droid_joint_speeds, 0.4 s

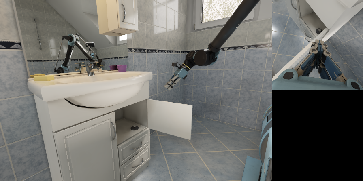R joints 114 32 138 38 73 106, 88 -730 345, 41 -51 -76, -74 -67 6, 0. Camera 914 -237 532, -69 -69 -21, -70 72 -4

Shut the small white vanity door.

[0.06, 0.41, 0.33, -0.08, 0.23, -0.13, 1.00]
